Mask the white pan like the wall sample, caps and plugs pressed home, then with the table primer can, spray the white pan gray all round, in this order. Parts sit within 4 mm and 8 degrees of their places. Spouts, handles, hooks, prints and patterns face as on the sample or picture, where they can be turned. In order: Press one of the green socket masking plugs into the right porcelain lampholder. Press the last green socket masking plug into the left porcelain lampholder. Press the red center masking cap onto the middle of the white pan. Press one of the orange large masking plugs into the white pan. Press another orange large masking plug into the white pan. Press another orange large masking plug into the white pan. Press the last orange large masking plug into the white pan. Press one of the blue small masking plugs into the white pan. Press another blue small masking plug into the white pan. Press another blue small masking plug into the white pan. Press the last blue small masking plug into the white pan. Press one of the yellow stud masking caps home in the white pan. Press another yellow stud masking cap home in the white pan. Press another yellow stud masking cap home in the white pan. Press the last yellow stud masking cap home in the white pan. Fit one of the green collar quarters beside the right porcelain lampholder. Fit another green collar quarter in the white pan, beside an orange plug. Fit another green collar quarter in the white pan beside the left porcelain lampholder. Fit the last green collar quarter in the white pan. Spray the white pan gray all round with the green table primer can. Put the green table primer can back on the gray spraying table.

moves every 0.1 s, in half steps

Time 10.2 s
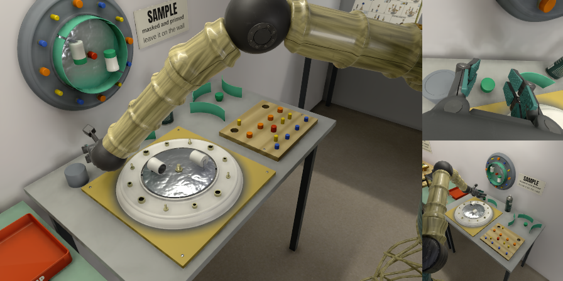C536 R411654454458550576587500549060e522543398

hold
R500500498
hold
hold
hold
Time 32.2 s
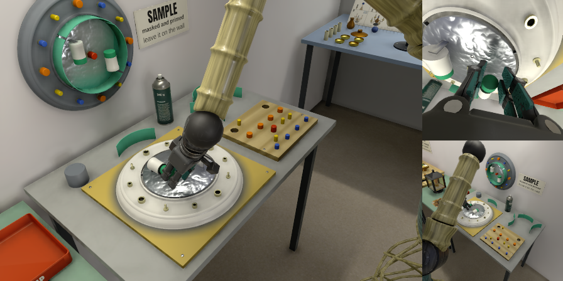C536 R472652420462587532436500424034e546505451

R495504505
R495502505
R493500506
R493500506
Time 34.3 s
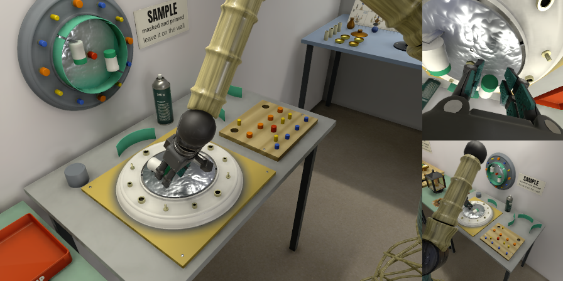C536 R468653423462587532436500424044e545507453

hold
hold
R509478494
R518454489
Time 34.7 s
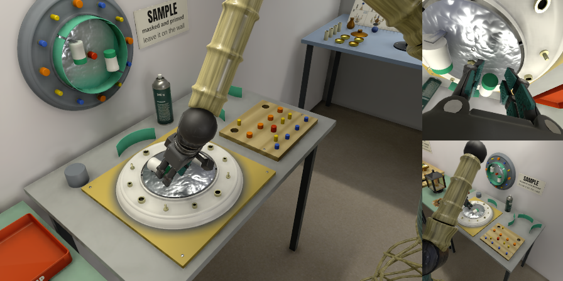C536 R470650422462586532436500423044e546506452

R529436493
R537428501
R545426516
R550428529
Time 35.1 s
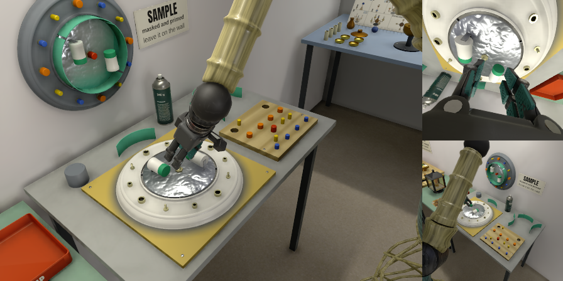C536 R478634424461586532436500423044e557494456

R549438531
R540454527
R520478516
R504494507
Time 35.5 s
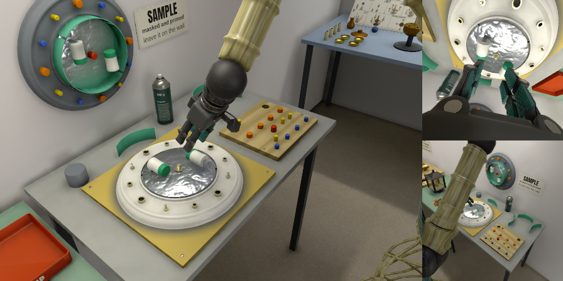C536 R485626429461586532436500423044e569487462

R498500500
hold
hold
R500500502
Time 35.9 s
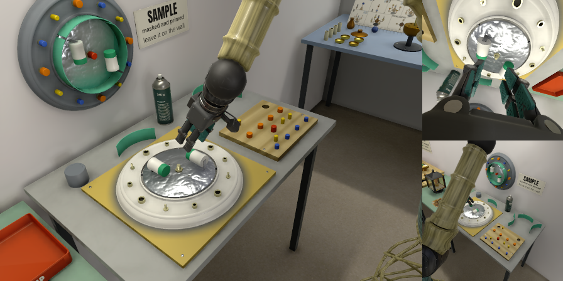C536 R485626429462586533436500423044e569487462

R496502507499500502500
R493504514499498504500e504498501
R491506523498498507500e505494497
R489506532496498509500e508492500
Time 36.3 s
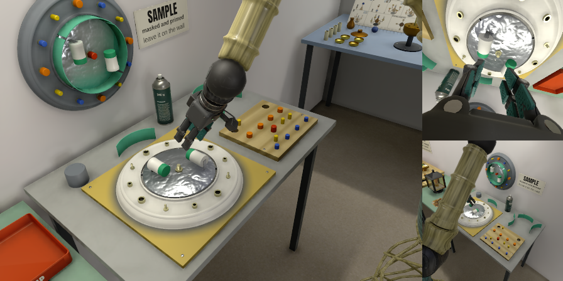C536 R483627433458585531436496423044e570487462

R489508538497498511500e509492502
R493512545495496512500e511492501
R498512548493496512500e513490501
R503512553492494510500e515490500
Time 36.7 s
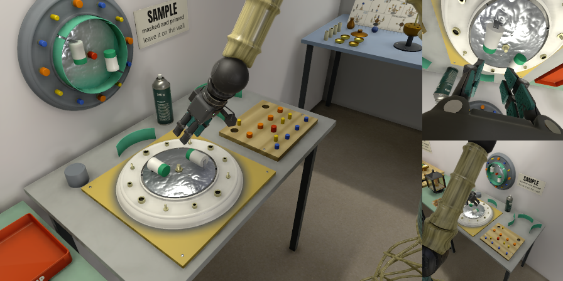C536 R482630443450583526439487421044e572485463

R510516555491494506500e517490502
R521518559490492502500e519488501
R533520560489492499500e519486501
R546520561488494495500e519486501
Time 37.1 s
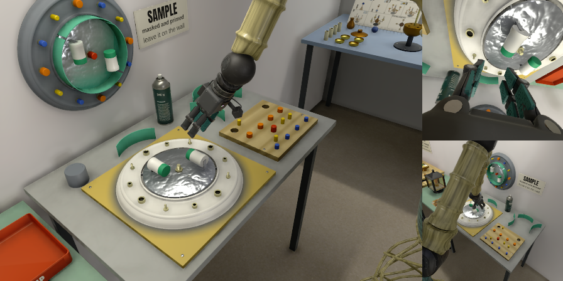C536 R487634456448584516444481419044e576483464

R559522562487494491500e520486499
R571524563488494484500e519486495
R584524564489496480500e519484495
R592520564490500478500e519484493
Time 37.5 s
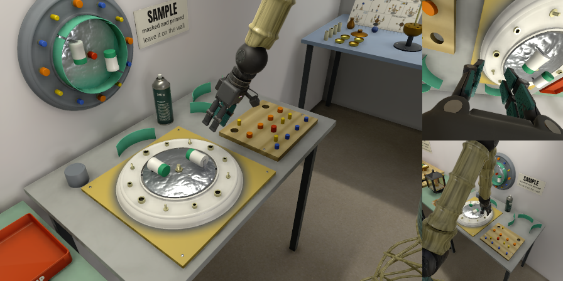C536 R503639470457590506445479419044e581480465

R602518561491500473500e516486492
R606516560491502471500
R609512557495504470500
R608508553495506470500e512488489
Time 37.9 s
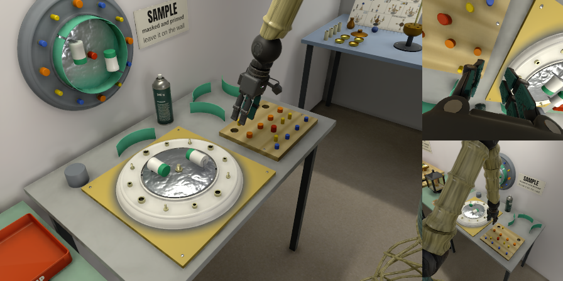C536 R527643483476597501440486421044e585477465

R600502547497506472500e513490493
R591500541500506473500e511492493
R579498534500506477500
R566496527500504482500
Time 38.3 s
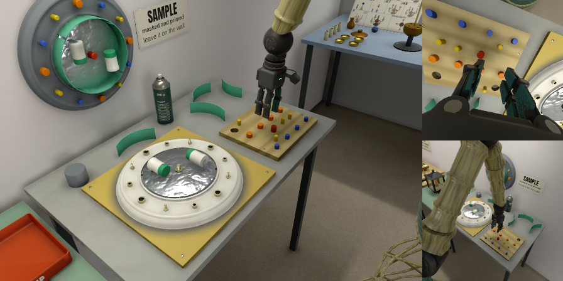C536 R544643491492600500436495424044e589475465

R550496520500504485500e500496494
R533498515501502489500e499498496
R514498507500502494500
hold
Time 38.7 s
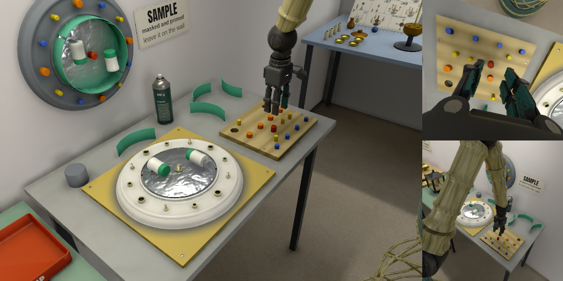C536 R552642495500600500434500425044e590475465

hold
R500500498
hold
R500500498500490500493
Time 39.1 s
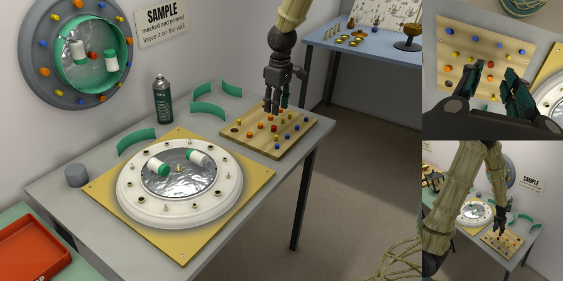C536 R552642495500600500434500425044e590475464

R500500498500466500500
R502502500500448500500
R502508500500442500500
R500514498500438500500
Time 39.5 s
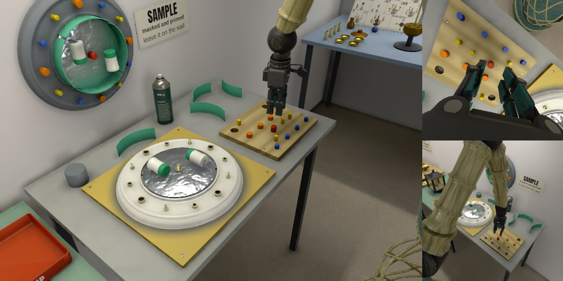C536 R552644495500600500467500406037e592475469

R500516498499438502500
R500514500499440502500
R502514500500440500500
R500514498500440500500
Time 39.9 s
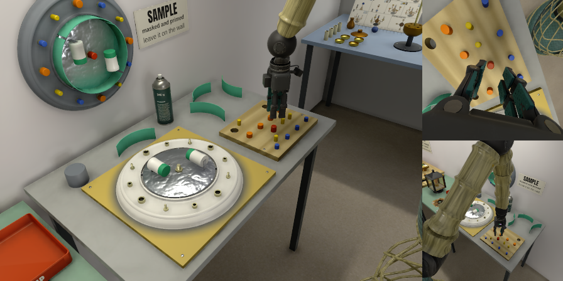C536 R552647495500600500513500401037e595478476

R497516497500438500500
R500516500500440500500
R502516500500440500500
R500518500500444502500
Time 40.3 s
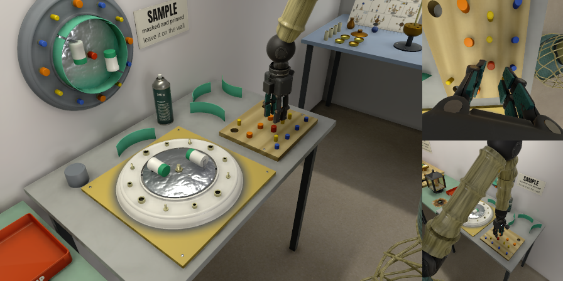C536 R552651495500600500555500417037e597482483

R500530498500456502500
R501534498500472500500
R500522498
R500504500500498500500
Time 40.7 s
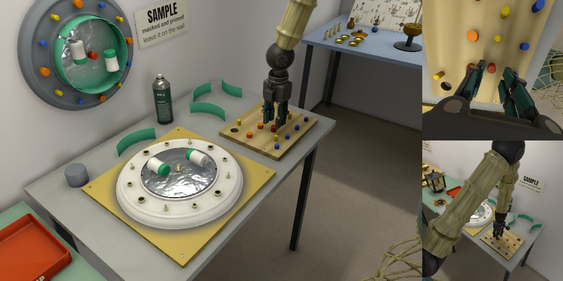C536 R552657495500600500569500428037e594486487

hold
hold
hold
hold
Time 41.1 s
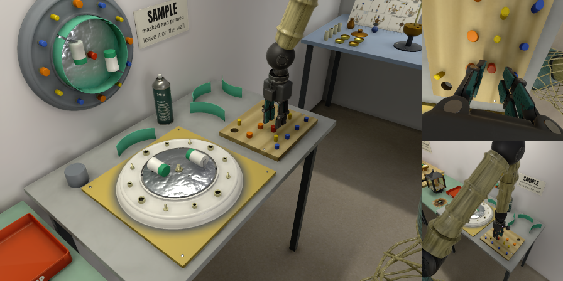C536 R552656495500600500569500428037e594486487

R500500500
hold
hold
R499512504
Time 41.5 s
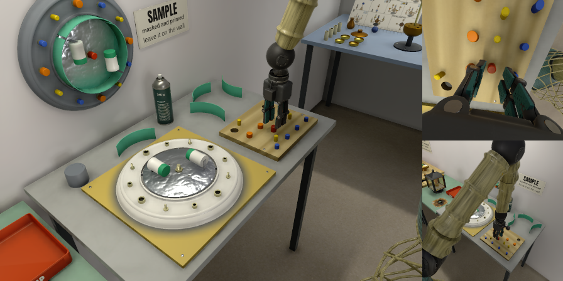C536 R552656495500600500569500428037e594486487

R500524508
R500526506
R499522502
R500514500
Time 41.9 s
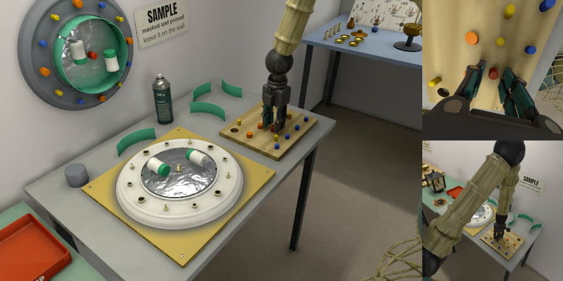C536 R552662496500600500569500428037e590490489

R501510498
hold
R500502500
hold
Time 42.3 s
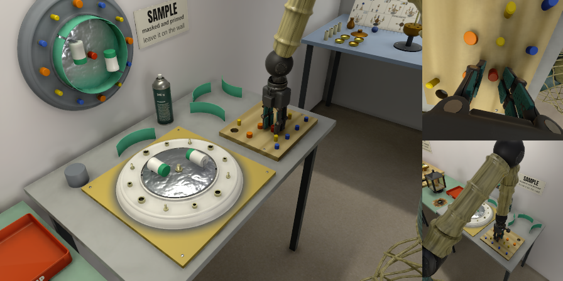C536 R552663496500600500569500428037e588491489

R500498500498500500463
hold
R500500500500500500500
R501500498
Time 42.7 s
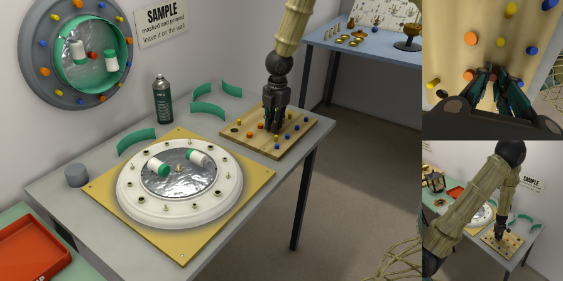C536 R552663496500600500569500428015e590491490

hold
hold
R500500500
hold
hold
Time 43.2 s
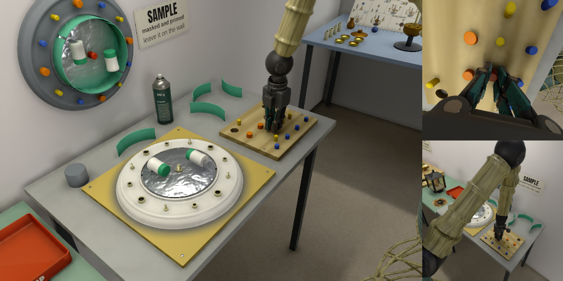C536 R552663496500600500569500428015e589491490

R500484500
R500466498
R494438493
R484416487
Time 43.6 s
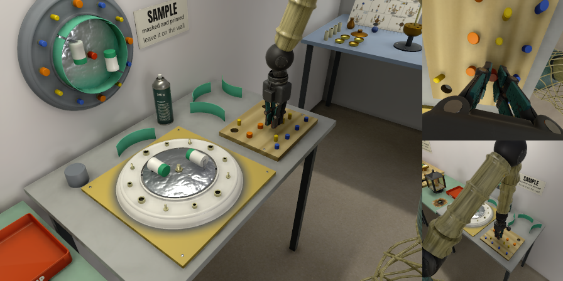C536 R552656496500600500569500428015e596486488

R477400481
R471398476
R457406468e554462476
R440420457
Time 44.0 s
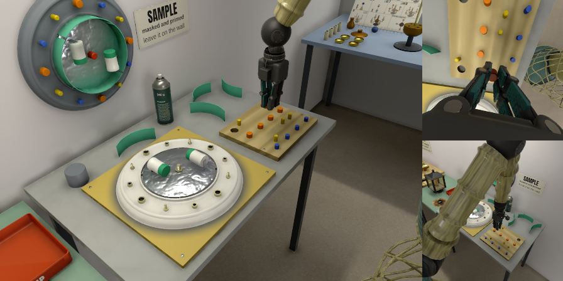C536 R545634491500600500569500428015e610476482

R425442447
R416464436
R411482434
R411494434
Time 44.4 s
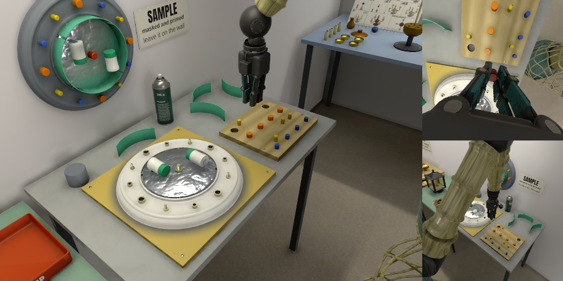C536 R528625478500600500569500428015e603474474

R411500434
R409502432
R408502430
R409502432
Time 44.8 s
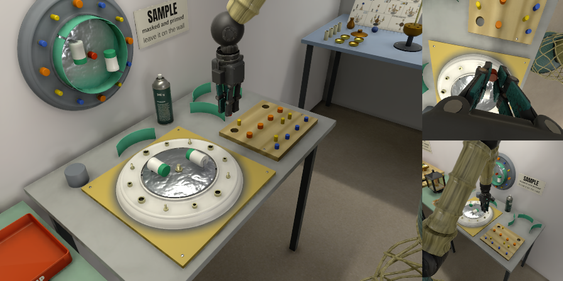C536 R508625463501600500569500428015e587477466

R411502434
R409506434
R411518434
R414534435
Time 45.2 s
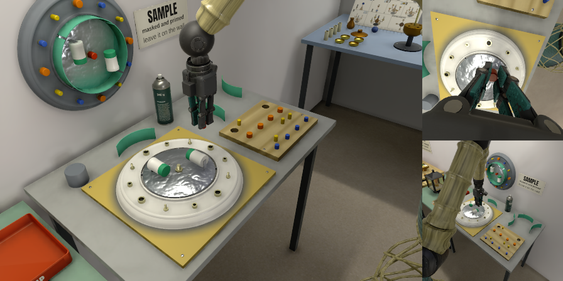C536 R489626448501600500569499428015e572482457

R424556445500500502500
R435572452
R451578463
R467574475
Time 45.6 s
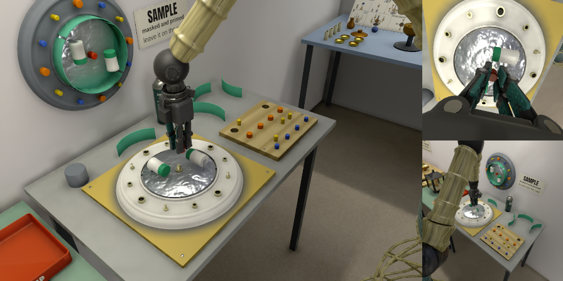C536 R475640438501600500569499428015e555494449

R483546488
R495516497
hold
hold
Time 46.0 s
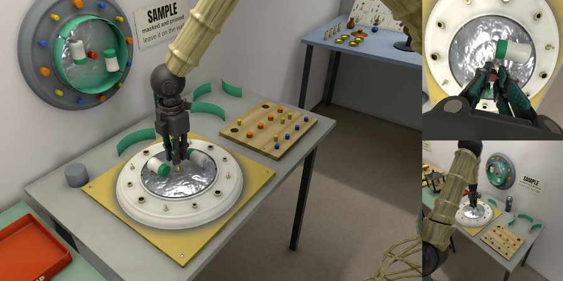C536 R473646436500600500569500428015e551498448

hold
hold
R500508500
R498518500
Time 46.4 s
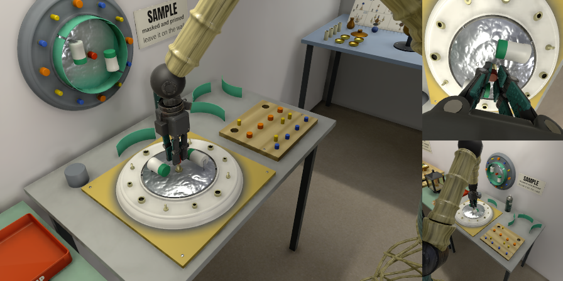C536 R472647436500600500569500428015e550498448

R498522500
R498520500
R500518500
R500524500
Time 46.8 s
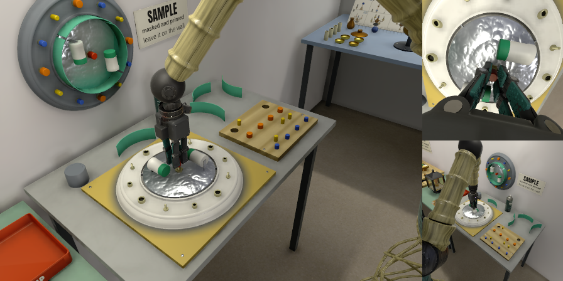C536 R472650436500600500569500428015e549500447

R500532500
R502540501
R502546501
R504550501
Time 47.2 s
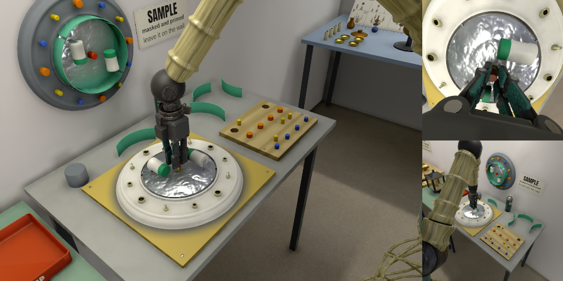C536 R472650436499600500569500428016e548501447

R502550501
R500536502
hold
hold
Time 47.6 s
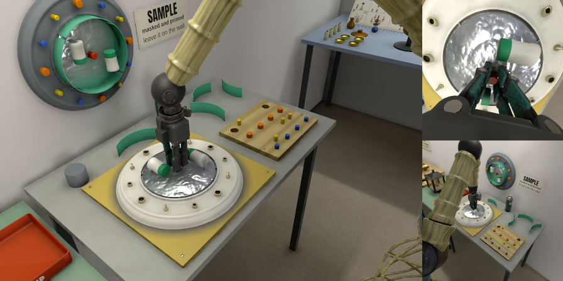C536 R472652436500600500569500428015e547502447

R502514501
R500496502
R500476502
R502460500
